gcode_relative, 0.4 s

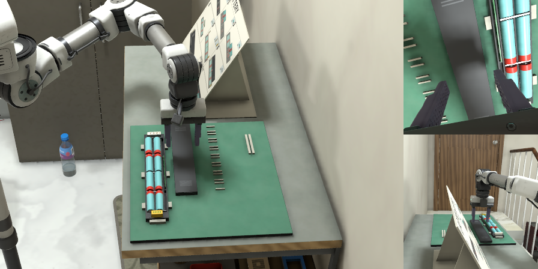R 592 -255 70, 0 0 -100, -93 36 0, 63. Camera 55 -1405 1115, 36 69 -63, 90 -44 2

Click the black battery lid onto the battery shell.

G91 G1 X0.4 Y0.0 Z-34.6
